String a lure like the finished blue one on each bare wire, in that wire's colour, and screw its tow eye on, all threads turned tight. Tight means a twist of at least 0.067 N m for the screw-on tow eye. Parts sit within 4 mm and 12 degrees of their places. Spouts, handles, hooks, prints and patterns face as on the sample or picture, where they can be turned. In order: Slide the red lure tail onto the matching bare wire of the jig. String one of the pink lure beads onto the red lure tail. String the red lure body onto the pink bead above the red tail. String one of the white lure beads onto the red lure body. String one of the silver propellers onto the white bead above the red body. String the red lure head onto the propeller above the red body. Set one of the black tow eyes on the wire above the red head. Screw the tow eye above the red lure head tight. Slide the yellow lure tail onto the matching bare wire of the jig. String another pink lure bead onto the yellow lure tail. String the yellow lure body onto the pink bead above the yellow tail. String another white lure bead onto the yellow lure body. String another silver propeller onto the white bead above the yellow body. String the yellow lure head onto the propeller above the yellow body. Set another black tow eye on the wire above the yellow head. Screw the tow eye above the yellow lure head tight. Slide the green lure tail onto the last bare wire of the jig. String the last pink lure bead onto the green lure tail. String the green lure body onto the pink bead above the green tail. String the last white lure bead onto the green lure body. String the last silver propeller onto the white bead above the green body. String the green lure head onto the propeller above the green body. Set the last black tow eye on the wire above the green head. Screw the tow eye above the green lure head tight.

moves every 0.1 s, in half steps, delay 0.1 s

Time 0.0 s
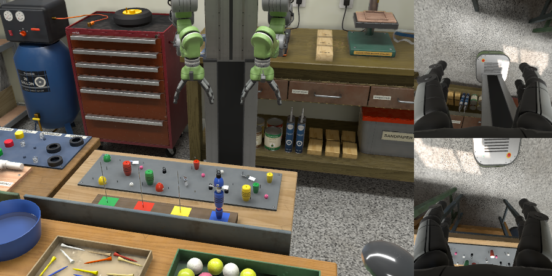C530 R488686652500600500600500491126t518426647i518574647m482574647r482426647e479652724 L556686646500600500400500509126t518574647i518426647m482426647r482574647e577652715

R501500502 L501500502
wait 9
R499494503 L499494503
R499480503e500482500 L499480503e500482500
R499464503e500466500 L501464502e500466500
R500450500e500456500 L500450500e500456500
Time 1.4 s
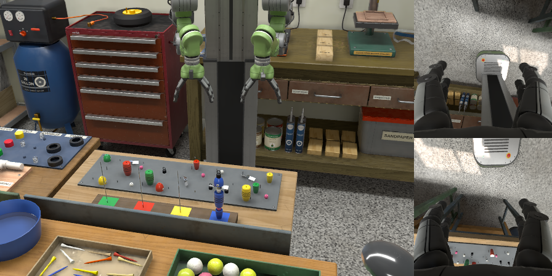C530 R488684652500600500600500491126t518426647i518574647m482574647r482426647e479650724 L556684646500600500400500509126t518574647i518426647m482426647r482574647e577650715

R501446502e500454500 L500446500e500454500
R501450502e500454500 L499448503e501454502
R499452503e500456500 L499452503e501454502
R499452503e500456500 L499452503e500456500
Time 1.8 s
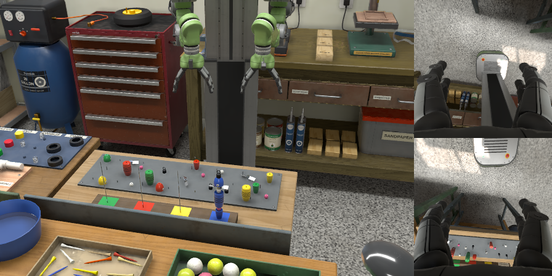C530 R488673652500600500600500491126t518426647i518574647m482574647r482426647e479640724 L556673646500600499400500509126t518574647i518426647m482426647r482574647e577640715

R501454502e500454500 L500454500e500454500
R501464502e500460500 L501464502e500460500
R500480500e500478500 L501480502e500478500
Le501492502
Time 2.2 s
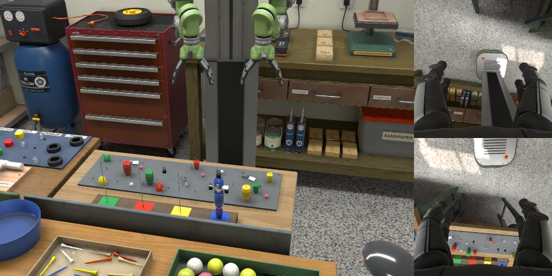C530 R488665652500600500600500491126t518426647i518574647m482574647r482426647e479631724 L556665646500600500400500510126t518574647i518426647m482426647r482574647e577631715

hold
hold
hold
B501500500
B505502499
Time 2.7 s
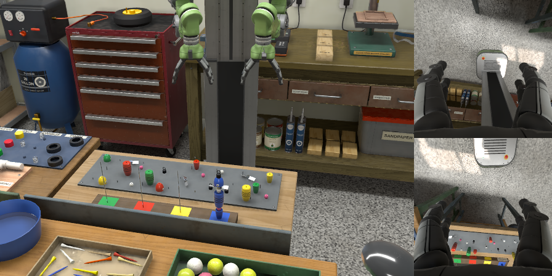C530 R488665652500600500600500491126t518426647i518574647m482574647r482426647e479630723 L556665646500600500400500510126t518574647i518426647m482426647r482574647e577630715

B513505497
B523509494
B531511492
B539514490
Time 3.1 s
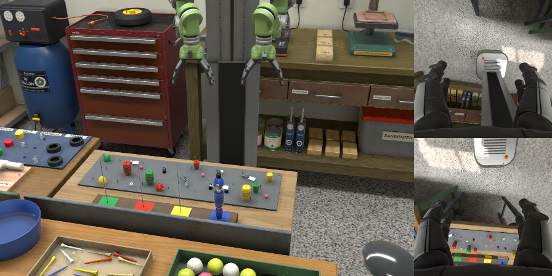C530 R488664648500600499600500490126t518426647i518574647m482574647r482426647e480630719 L556664641500600499401500511126t518574647i518426647m482426647r482574647e578630709

B545516488
B551519487
B555520486
B559521485
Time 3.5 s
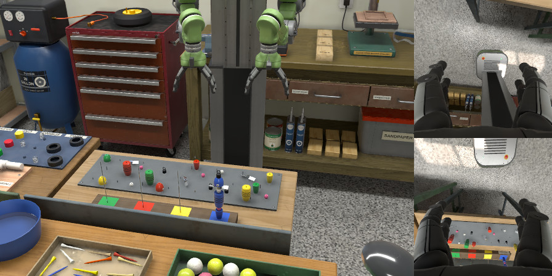C530 R490665628500600500599500487126t518426647i518574647m482574647r482426647e484630702 L558665619500600500401500514126t518574647i518426647m482426647r482574647e582630689

B562522484
R500500500 B563522484
B562522484
B560521485
